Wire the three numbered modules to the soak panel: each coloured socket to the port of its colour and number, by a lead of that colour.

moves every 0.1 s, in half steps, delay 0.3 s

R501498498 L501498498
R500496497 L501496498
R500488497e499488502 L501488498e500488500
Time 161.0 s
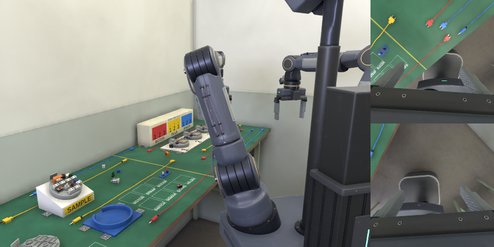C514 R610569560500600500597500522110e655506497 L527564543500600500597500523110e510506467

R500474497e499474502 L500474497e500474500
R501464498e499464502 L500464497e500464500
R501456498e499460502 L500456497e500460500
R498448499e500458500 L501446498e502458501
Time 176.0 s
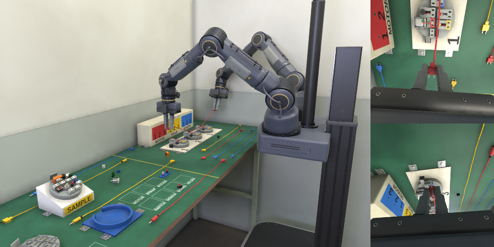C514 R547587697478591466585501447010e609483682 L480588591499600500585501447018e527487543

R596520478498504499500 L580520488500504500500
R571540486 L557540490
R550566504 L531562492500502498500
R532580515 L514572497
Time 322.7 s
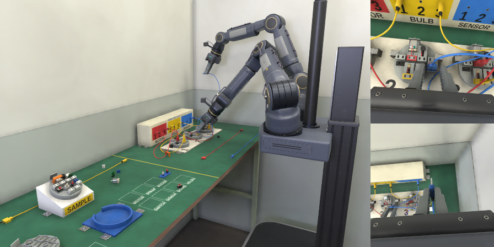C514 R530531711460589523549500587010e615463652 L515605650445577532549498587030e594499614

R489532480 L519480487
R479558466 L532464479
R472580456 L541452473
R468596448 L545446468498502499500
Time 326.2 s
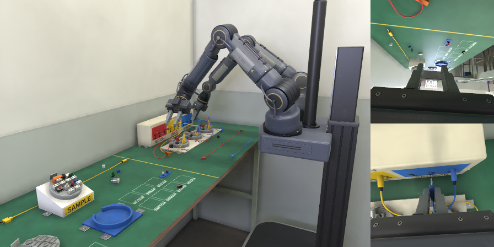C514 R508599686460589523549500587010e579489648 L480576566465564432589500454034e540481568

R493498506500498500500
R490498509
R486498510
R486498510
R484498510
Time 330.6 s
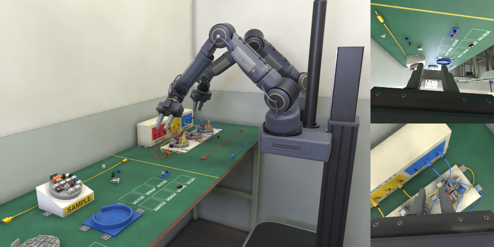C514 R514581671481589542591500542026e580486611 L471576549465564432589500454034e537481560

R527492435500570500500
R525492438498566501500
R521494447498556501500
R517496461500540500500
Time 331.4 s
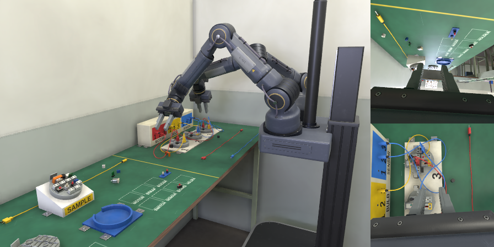C514 R523578646520589541589500455026e578503589 L471576550465564432589500454034e537481560

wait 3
R502500501
hold
R502500501
hold
hold
B500502500
B501508500
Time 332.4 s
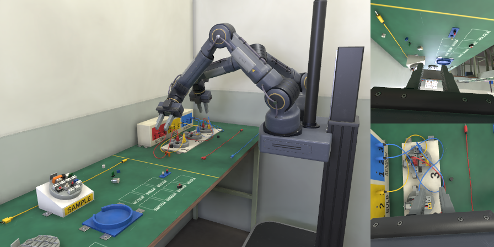C514 R523579646521589540588500453026e578503589 L471576550465564432589500454034e537481560

B503516500
B504525500
B505533500
B506540499
B507547499
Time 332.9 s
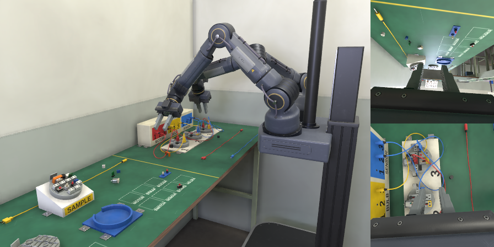C514 R521579644521589540588500453026e576503586 L469576547465564432589500454034e535481558

B508552500
B509557500
B509561499
B509565499
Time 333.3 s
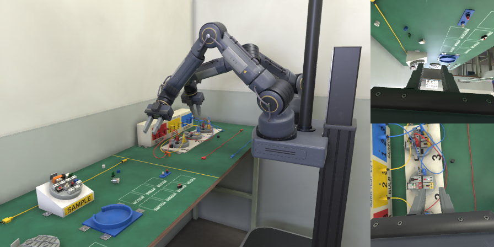C514 R510579630521589540588500453026e565503573 L458576534465564432589500454034e524481544

B510568500
B511569500
B511570499
B510567499
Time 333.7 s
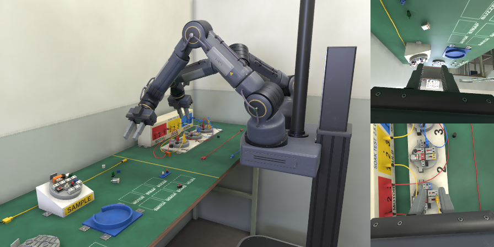C514 R494579609522589540588500452026e549503551 L442576513465564432589500454034e508481523

B510565500
B509562500
B509559500
B509556499
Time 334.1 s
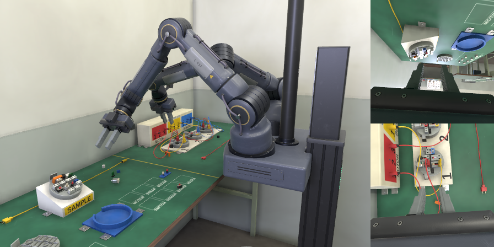C514 R475579584522589540588500452026e530503527 L423576488465564432589500454034e489481499

B507549499
B506543500
B505535500
B505528500
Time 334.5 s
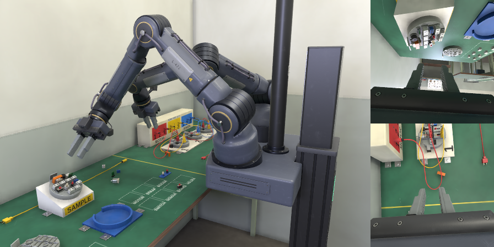C514 R459579564522589540588500452026e514503507 L407576468465564432589500454034e473481478

B503519500
B502511500
hold
hold
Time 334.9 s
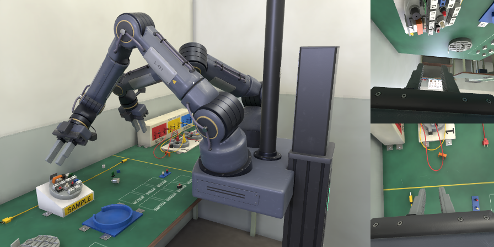C514 R450578552522589540588500452026e504503494 L398576456464564432589500453034e463481466

hold
hold
R490510503 L483498505
R476524511 L462498514
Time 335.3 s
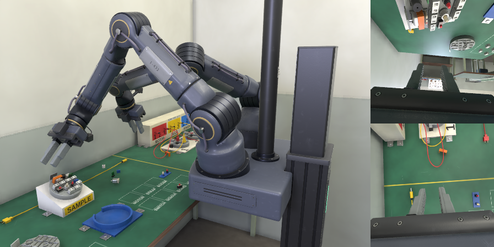C514 R448579549522589540588500452026e502503492 L395576453464564432589500453034e461481464

R457544518 L438500523
R440560522 L420500527
R434568524 L430498525500502500500
R438572523 L453498519
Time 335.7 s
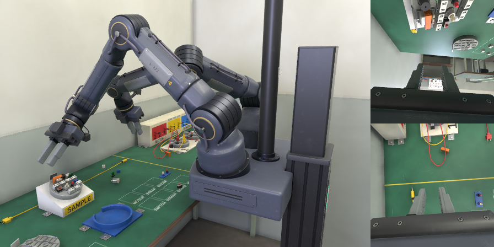C514 R445581550522589540588500452026e500506494 L391576454464564432588500453034e459483464

R453572519 L480496510
R472566512 L497498503
R489548505 L502496499
R498532501
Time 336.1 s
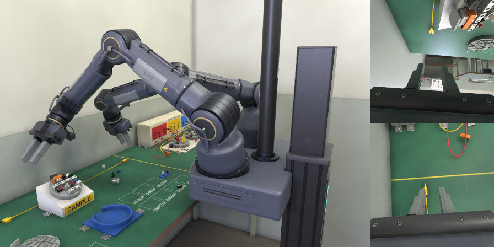C514 R431595555522589540588500452026e489521506 L376576459464565432588500453034e453492468

R502512499
hold
R502498501
hold
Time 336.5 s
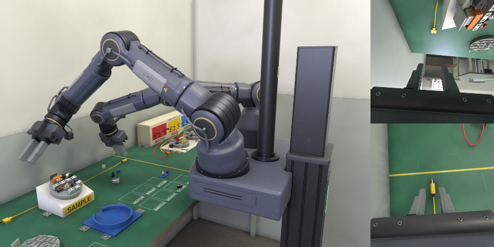C514 R427607556522589540588500452026e486531511 L375576460464565433588500453034e453493468

hold
hold
hold
L503496503
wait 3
R505510503
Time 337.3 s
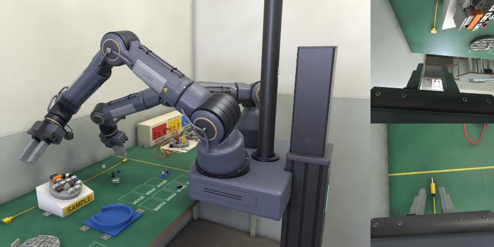C514 R427607556522589540588500452026e486531511 L375576460464564433588500453034e453493468

R508522506
R508530506
R505528505
R505522503
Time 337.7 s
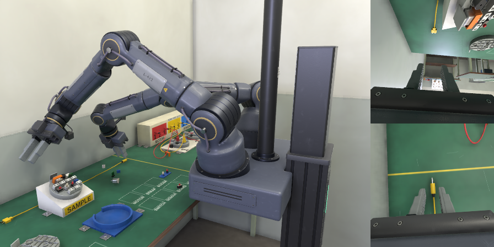C514 R427609556522589540588500452026e486531511 L375576460464564433588500453034e453493468

R504514501
hold
R502502501500500500475
hold
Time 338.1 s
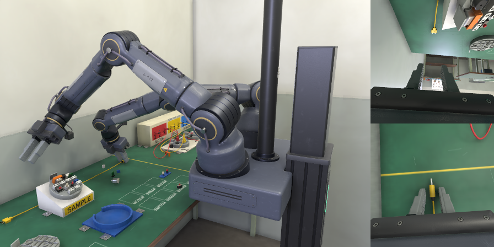C514 R428615557522589540588500452026e486534512 L375576460464564433588500453034e453493468

hold
hold
hold
hold
hold
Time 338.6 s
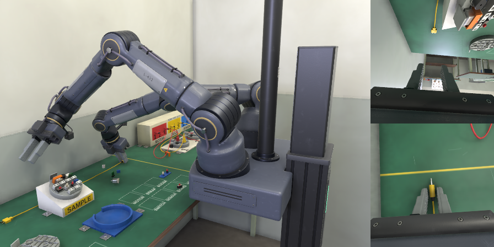C514 R428615557522589540588500452011e486535512 L375576460464564433588500453034e453493468

hold
R505494503
R506482507
R510462514
R516446523e505462495
R518438530e507462494
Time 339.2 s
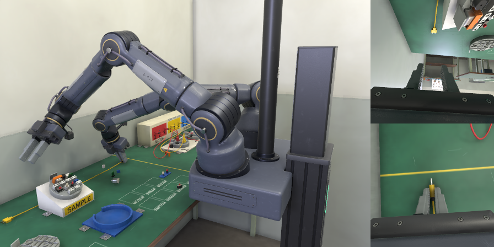C514 R428614558522589540588500452010e486535512 L375576460464564433588500453034e453493468

R520432538
R523432541 L503500503
R526434543 L506504509500500500496
R527442547 L514510521
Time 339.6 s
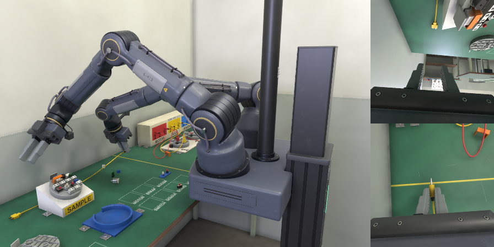C514 R431603563522589540588500452010e487527511 L375576460464564433588500453034e453493468

R530452552 L522516537
R534468559 L533518562
R536480565 L544518581
R539486570 L553520598500498500500
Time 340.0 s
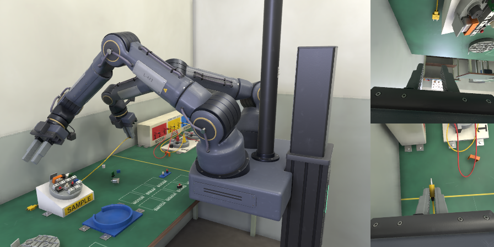C514 R436590573522589540588500452010e489516512 L377578463464565433588500453030e453494469

R540488572 L555522603
R537490569e498490532 L551524596
R537490569e499492533 L545532585
R536490567e499492535 L532548560
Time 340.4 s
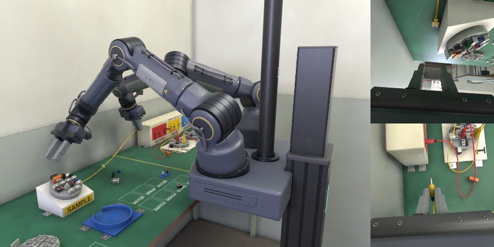C514 R444586587522589540588500452010e490510517 L386583482465565432588500453030e455497479

R535490561e501492535 L519562532
R526492545 L509570512
R518494530 L505570503
R509496512 L501554498501498502500
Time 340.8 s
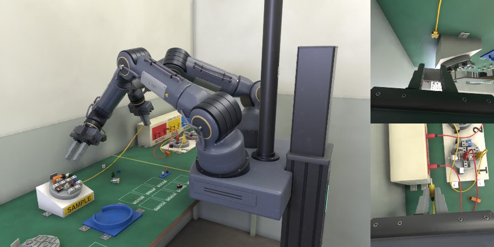C514 R451584602522589540588500452010e490507524 L394592498465564432589500454030e458505490

L499534498
L502516499
R502498499 L502504499
hold
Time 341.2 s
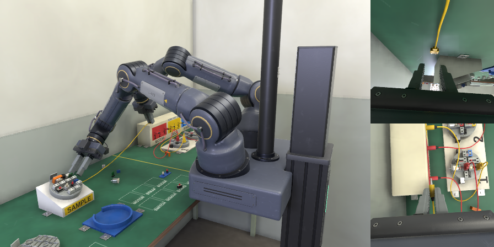C514 R454583608522589540588500452010e491505528 L395605499465564432589500454030e456515494

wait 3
L501498498
R501498498
L501498498
hold
hold
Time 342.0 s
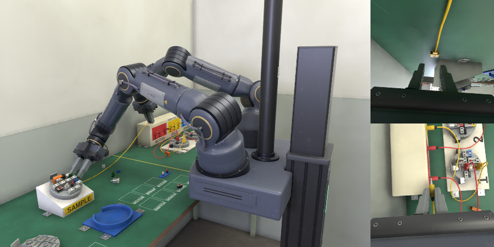C514 R454583608522589540588500452010e491505528 L395607499465564432589500454030e456517495

L503508495500502500500
L502520491
L502528491
L502530493
L503524497
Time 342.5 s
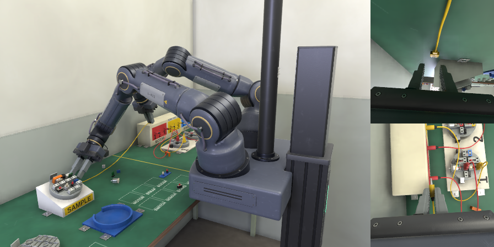C514 R454583608522589540588500452010e491505528 L395607498465564432589500454030e456517495

L502514499
hold
L502502499
L502502499500500500470
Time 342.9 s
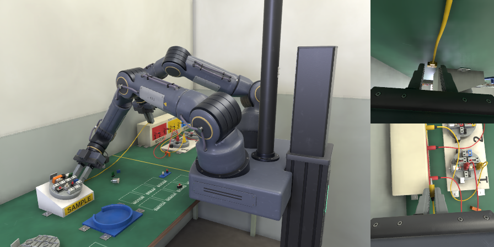C514 R454583608522589540588500452010e491505528 L395614497464564432589500454030e455521495

hold
hold
hold
hold
hold
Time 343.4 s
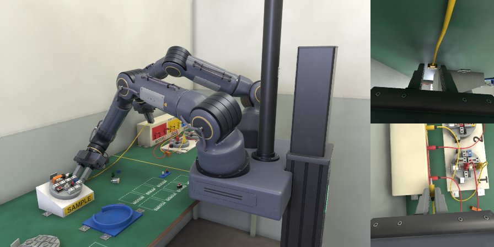C514 R454583608522589540588500452010e491505528 L395614497464564432589500454030e455522496

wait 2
R501492498 L502488499
R501486498 L502470499
R501476496 L502444501
R501466496 L505424503
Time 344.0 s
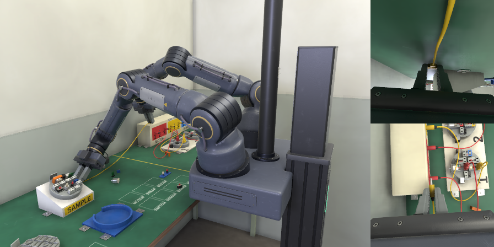C514 R454583608522589540588500452010e491506528 L395614497464564432589500454018e455522496

R501460496 L505410503
R501460496 L503408503
R499460496 L503406503e511448478
R501462496 L506410500
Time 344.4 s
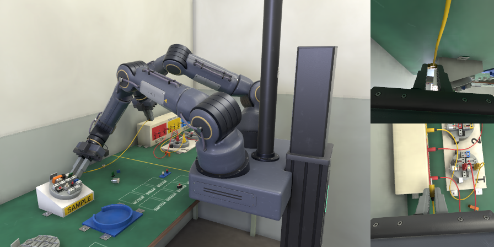C514 R454578607522589540588500452010e492503527 L395604497464564432589500454018e457514494

R504464493500496500500 L510414497504496501500
R512468491500488500500 L519426495511490503500
R526476483500476500500 L535448484524482506500
R539482477500464500500 L552468478538472511500
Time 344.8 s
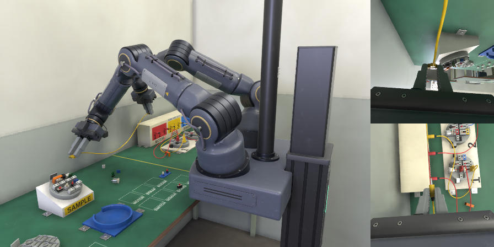C514 R453570606522589540588500452010e494499527 L396583498464564432589500454018e460501489

R548486471500456500500e550440456 L565482470547466514500
R552490470500452500500 L568488469552462515500
R553492467500452500500 L568492469551462513500
R553494467500450500500 L566492470551462513500
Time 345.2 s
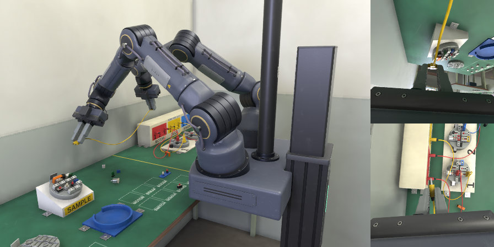C514 R458565603515589543595500468010e500490521 L403572495469574440594512467018e464486480

R555494467500450500500 L568490469554460515500
R555492467500452500500 L566488470551462513500
R553492467499452498500 L565488470551462513500
R548494471499456498500 L559488474547466512500
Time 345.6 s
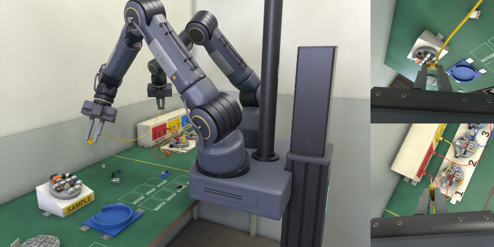C514 R470563596497589546600500506010e516475515 L417570489473590465596529503018e473470460

R536496478500468500500 L545490482534474510500
R523496486500480500500 L528494488522482506500
R512498493500490500500 L512496493
hold
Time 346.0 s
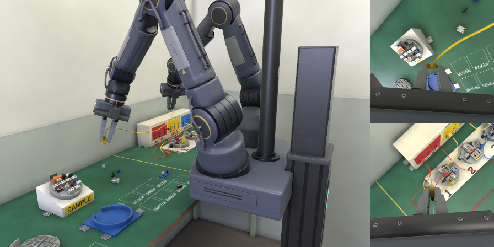C514 R481562589482589542591500540010e535462519 L431568482469595493586531541018e486461440

L502498499500500500500
R502498499500500500500
R502498499
B500499500
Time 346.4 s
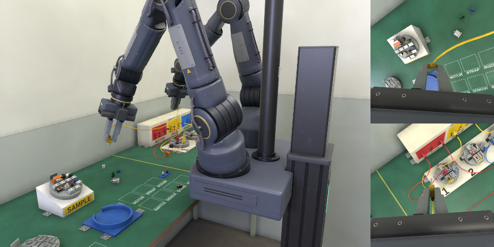C514 R484561587478589540587500549010e540460521 L435567481467594500582529550018e491460434

B499494500
B498486500
L505498503 B496477500
B495469500
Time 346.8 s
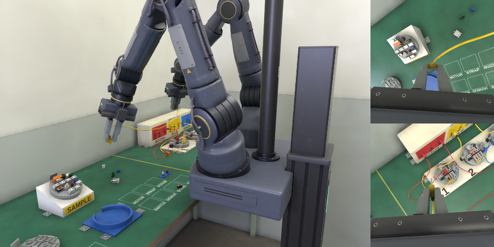C514 R484561587478589540587500549010e540460521 L435567481467594500582528550018e491460434

B494461500
B493454500
B492448499
B491443499
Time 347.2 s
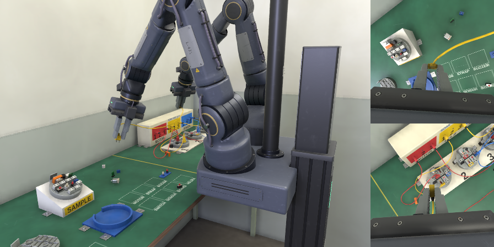C514 R491561596478589540587500549010e546460528 L442567490467594500582529550018e497460442

B490439500
B489435500
B489431500
B489430500
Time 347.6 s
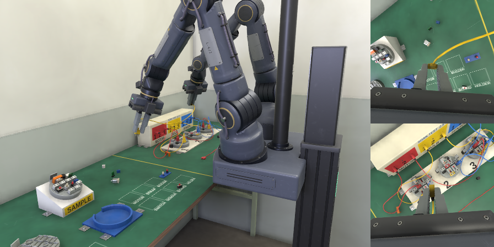C514 R505561615478589540587500549010e560460546 L456567508467594500582528550018e510460459

B489432499
B489431499
B489432500
B490437500
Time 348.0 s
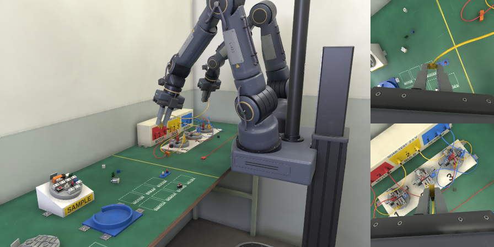C514 R522561635478589540587500549010e579460569 L473567529467594500582529550018e529460482

B491441499
B491444500
B492451500
B493456500
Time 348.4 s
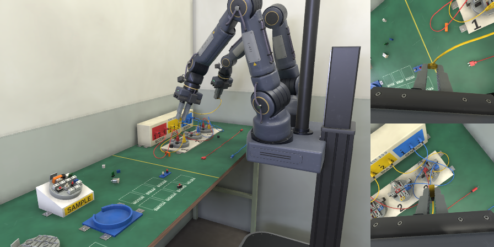C514 R541561659478589540587500549010e597460592 L491567553467594500582529550018e547460506

B494463500
B495471500
B497479500
B498487500
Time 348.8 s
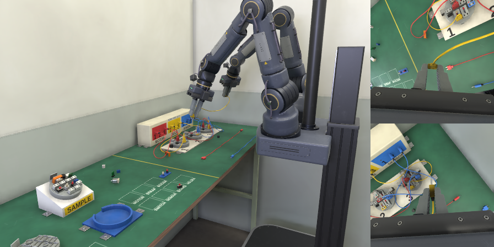C514 R556561678478589540587500549010e611460610 L507567572467594500582529550018e561460524

hold
hold
hold
hold
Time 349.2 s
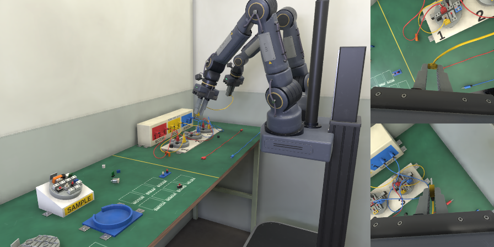C514 R561561685478589540587500549010e617460618 L512567579467594500582529550018e567460532

hold
hold
hold
R492490508500496500500 L503504518504496501500
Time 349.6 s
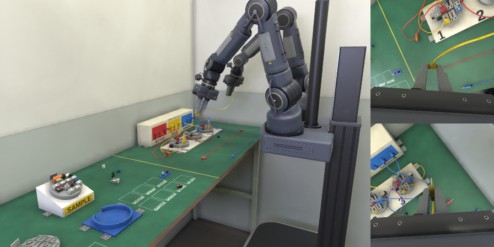C514 R561561684478589540587500549010e618460618 L512567578467594500582528550018e568460531

R478478518500488500500 L505510540508492500500
R462462535500480500500 L507518573509490494500
R449448547500474500500 L510524597505486488500
R440442554500470500500 L512530606495482481500
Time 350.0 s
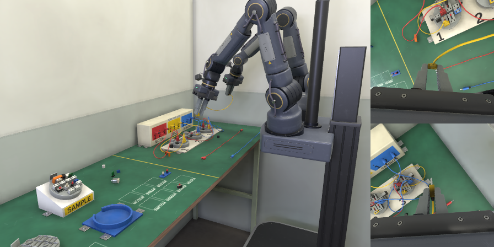C514 R560560685477589540587500550010e618460619 L512567579467594501581528551018e567460532

R436438555501468502500 L516532612490478478500
R433434558501466502500 L513532617495468491500
R434434555501466502500 L509530616505458509500
R441440549501470502500 L503532609517452526500
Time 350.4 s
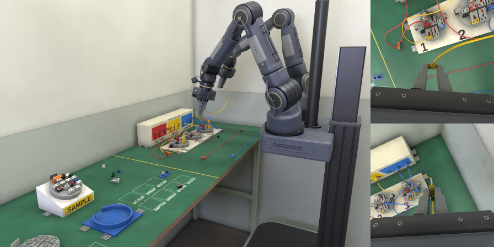C514 R549551694471589535576499565010e619459631 L513572598475597499577520560018e559464549

R447446543500472500500 L498536598529452538500
R461460531500480500500 L496546576538466541500
R476476519501488502500 L493556550541486539500
R489488505 L496560524539506529500
